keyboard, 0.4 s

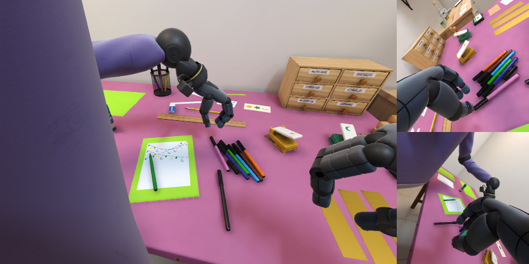R 150 158 88, -16 98 14, -72 -21 66, 23, tips 16 21 105, 26 60 107, 7 60 107. L 41 245 369, -5 100 0, -96 -4 -27, 16, tips 17 -24 106, 26 -56 107, 7 -56 107. Camera 1068, 0 60 80, 100 0 0

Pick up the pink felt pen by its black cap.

L> a1 f4 w2 x1
